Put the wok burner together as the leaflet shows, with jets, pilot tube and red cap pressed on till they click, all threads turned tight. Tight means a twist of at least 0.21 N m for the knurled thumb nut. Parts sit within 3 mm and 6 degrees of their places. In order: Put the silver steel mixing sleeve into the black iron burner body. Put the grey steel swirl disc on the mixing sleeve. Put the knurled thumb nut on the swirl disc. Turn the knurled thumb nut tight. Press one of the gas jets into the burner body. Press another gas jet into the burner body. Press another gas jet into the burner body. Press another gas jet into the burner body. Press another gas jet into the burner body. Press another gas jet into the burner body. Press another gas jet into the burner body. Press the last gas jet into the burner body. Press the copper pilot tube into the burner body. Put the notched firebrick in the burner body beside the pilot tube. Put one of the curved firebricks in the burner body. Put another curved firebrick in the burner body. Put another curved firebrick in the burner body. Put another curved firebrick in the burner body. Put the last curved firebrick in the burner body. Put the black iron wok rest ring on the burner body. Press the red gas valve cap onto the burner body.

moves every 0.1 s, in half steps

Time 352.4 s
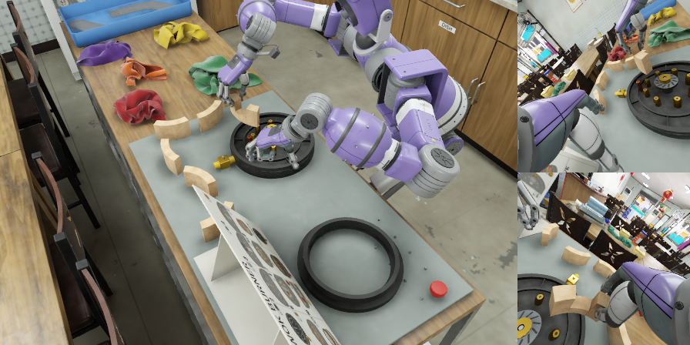C546 R475697514500600500411500453019t515530624i523564625m505564625r490543556e495665602 L502699451500600500594500465096t515512623i524396625m506393625r490460566e589677416

R499504438500536500500e493482412
R500520444500536500500e497490422
R500536454500534500500
R500544470498530500500
R500544484498524500500
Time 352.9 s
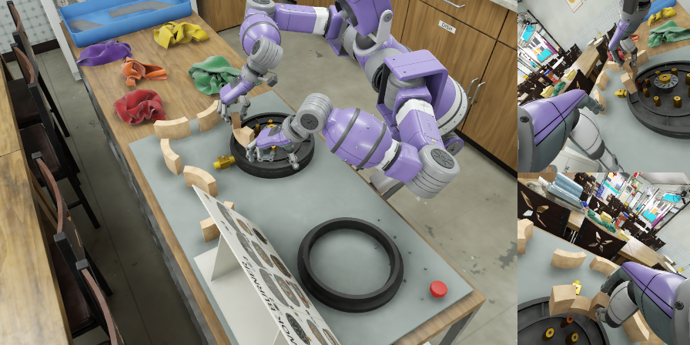C546 R475706502500600500401501483019t515530624i523564625m505564625r490543556e494664582 L502699451500600500594500465096t515512623i524396625m506393625r490460566e589677416

R500538492500516500500
R500524498500508500500
R500514500
R500508500
hold
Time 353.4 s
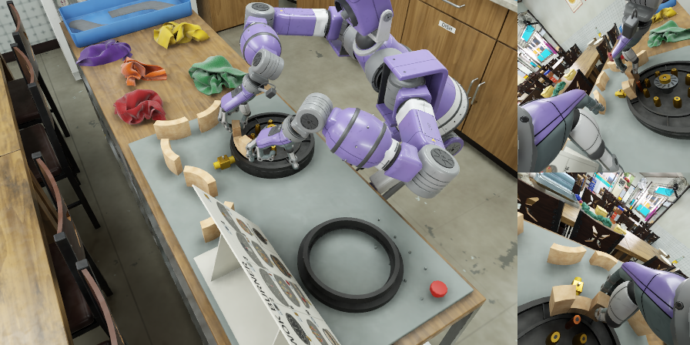C546 R475712501500600501401501489019t515530624i523564625m505564625r490543556e494667579 L502699451500600500594500465096t515512623i524396625m506393625r490460566e589677416

hold
hold
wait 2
Rt503539481i498478491
hold
hold
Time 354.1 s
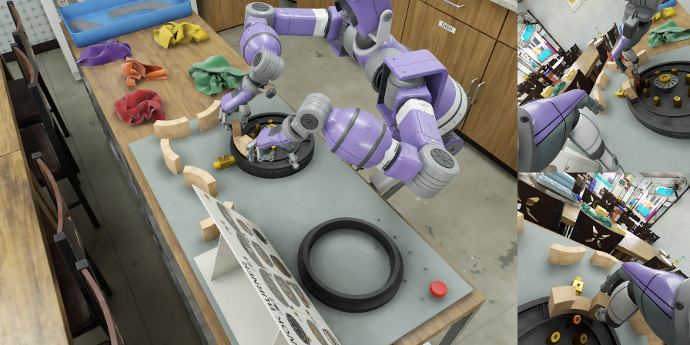C546 R475712501500600501401500489019t514530624i524564625m505564625r490543556e494667579 L502699451500600500594500465096t515512623i524396625m506393625r490460566e589677416

R502506502488500500500
R502512502480498498500
R502512502486498498500
R500508500
R498506498t507539480
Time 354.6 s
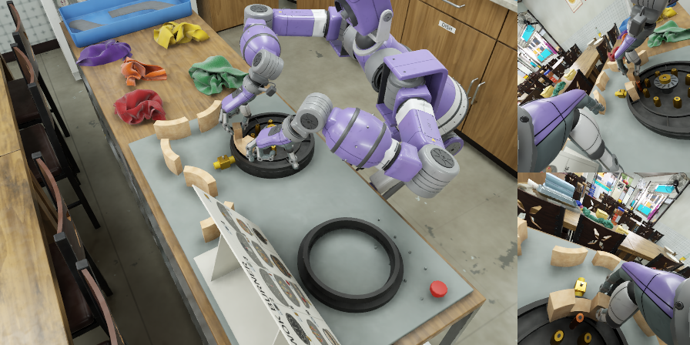C546 R475714501501600491401500488019t512530624i525563625m505565625r490543556e493671584 L502699451500600500594500465096t515512623i524396625m506393625r490460566e589677416

R496504500
R498504500
R500508500
R502510500
R502510502
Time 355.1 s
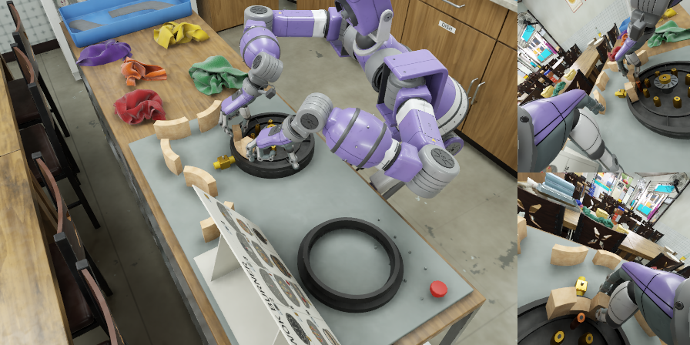C546 R475716501501600491401500488019t513530624i525563625m505565625r490543556e493672584 L502699451500600500594500465096t515512623i524396625m506393625r490460566e589677416

R502508502
hold
R502502500
hold
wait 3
R498500500502500502500
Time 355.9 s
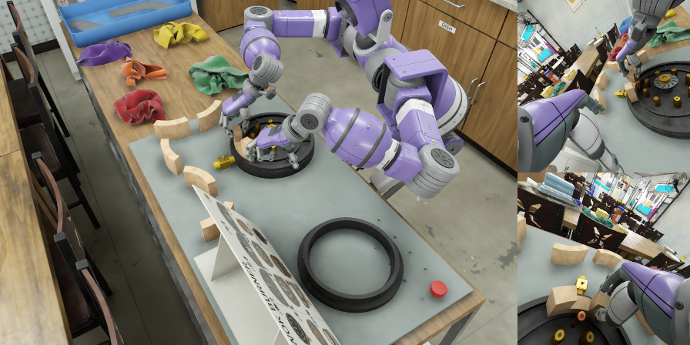C546 R475717501501600491401500488019t514530624i525563625m505565625r490543556e493673584 L502699451500600500594500465096t515512623i524396625m506393625r490460566e589677416

R496498502506500502500t507539480
R496498504
R496500504e500494504
R500502502e500496502
R502504500e500500500
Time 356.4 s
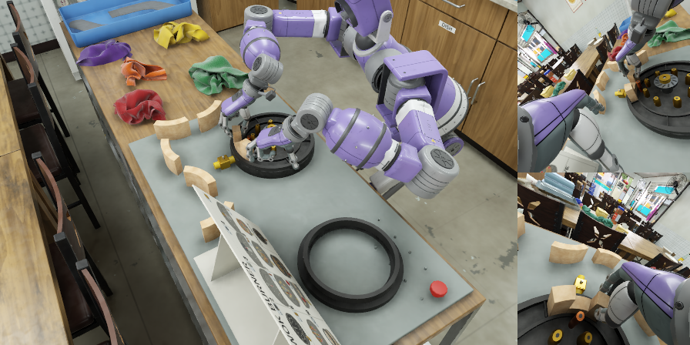C546 R474717501500600494401500488019t515530624i525563625m505564625r490543556e493672583 L502699451500600500594500465096t515512623i524396625m506393625r490460566e589677416

R502502498e500500498
R504500498e500500498
Ri495478490e500500500
hold
hold
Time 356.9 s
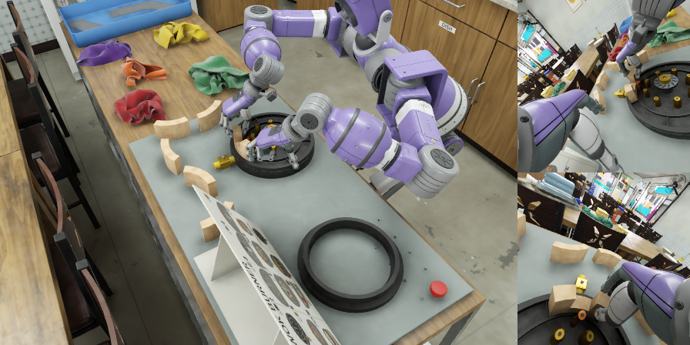C546 R475717501500600494401499488019t515530624i522564625m505564625r490543556e493672583 L502699451500600500594500465096t515512623i524396625m506393625r490460566e589677416

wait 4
R498504500t502521493i500488496m501490496
Rt500501500i500499500m500499500
Rt500499500i500501500m500501500
R500504500t500499500i499502500m499502500 L496502502t500497501i500502500m500503500
R500502500t500499500i499502500m500502500 L484502508500498500500t500492501i500508500m500509500
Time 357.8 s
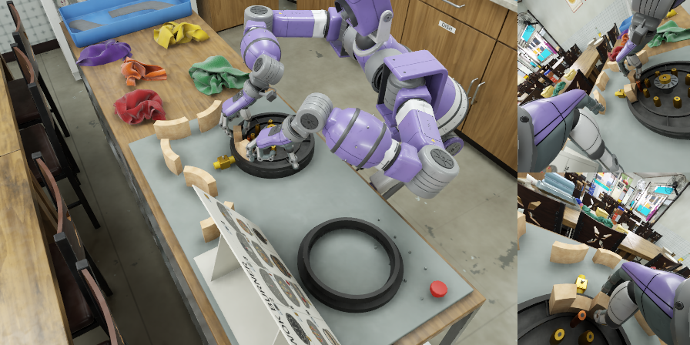C546 R475717501500600494401500488023t515527624i521566625m505565625r490543556e493672583 L502699451500600500594500465096t515512623i524397625m506394625r490460566e589677416

R500498500t500499500i499503500m500503500 L466504516500494502500t500488501i500511500m500512500
R500482500t500493500i501507500m500507500r500498504 L444508528500488502500t500489500m500512500
R500464500i502506500m501505500r500497506 L426510535502480504500t500488500i500509499m500512500
R498444506t500496500i503503500r500498507 L416510541502474506500t500487500i500511500m500512500
R498428514r500499506e506456512 L412510545500470508500t500486500i500512500m500512500e418494525
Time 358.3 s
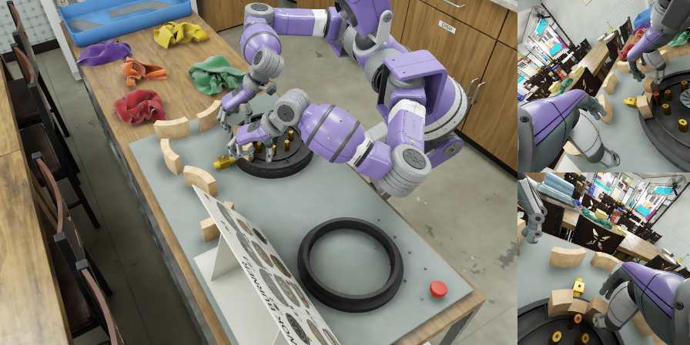C546 R475710501500600494401499488036t515521624i522573625m506571625r490541561e493668583 L486701458498600501598502479067t515494624i523413625m506412625r490460566e572678419

R492426540r500500504 L408510547500468508500t500488500i500512500m500512500e412494533
R485436564r500500503 L408510547500470508500t500497500i500502500m500502500
R481452582 L406514547500470506500t501481497i499510499m500509498r500500498
R479462588 L406512545500470508500t500499500i500503500m500504500r501500500
R479468592 L408512545498468508500t500498500
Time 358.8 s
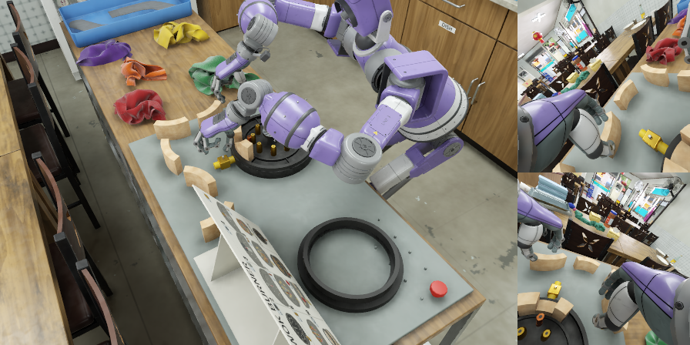C546 R471694519500600493401499488035t515521624i523572625m506571625r490541566e495662599 L460704470492600500599508508035t516476623i523427625m506426624r490460565e548678430

R481472592502500500500e521494584 L408512547498468508500t501487498i500508499m500508499r500500499
R481482588e525494580 L408514547498470508500t500502500i500499500m500500501r500500501
R481492580e523506568 L408516545498470508500m500499500
R486506558500500500500 L410518543496470508500r500500501
R492516534 L416520541496472506500t499504501m500498500
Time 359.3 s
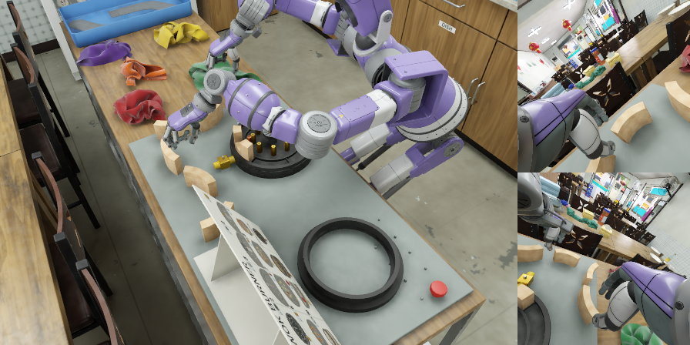C546 R466691541500600494401499488035t515521624i523572625m506571625r490541566e501663619 L434708483487599495592514536039t515480624i523426625m506426625r490460566e526678453

R498512514 L432518533498478506500e457494590
L450520524498484506500
L468516514498490504500
L480516508
L490512504
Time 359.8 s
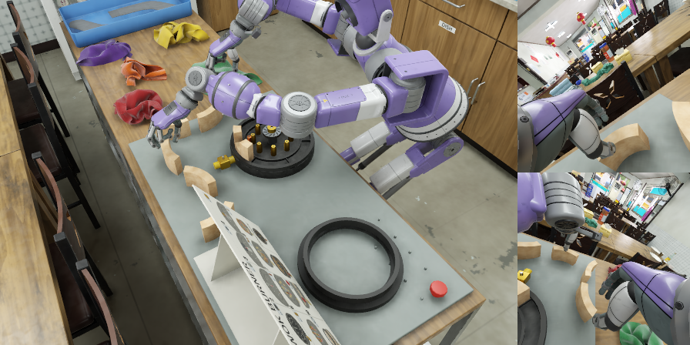C546 R465693542500600494401499488035t515521624i523572625m506571625r490541566e501664621 L422713488486599492587517547040t515481625i523426625m506426625r490460566e518678471

L496510502
hold
hold
hold
hold
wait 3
